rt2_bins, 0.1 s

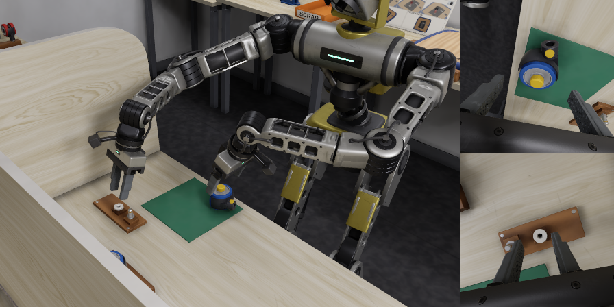R 615 -330 77, 29 -8 -95, -26 -96 0, 41. L 432 -135 88, -5 -41 -91, 100 -8 -2, 94. Camera 1272 494 835, -68 -50 -53, -60 80 2

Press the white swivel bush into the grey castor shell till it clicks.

0 129 128 128 128 128 128 161 128 128 128 128 128 127 37
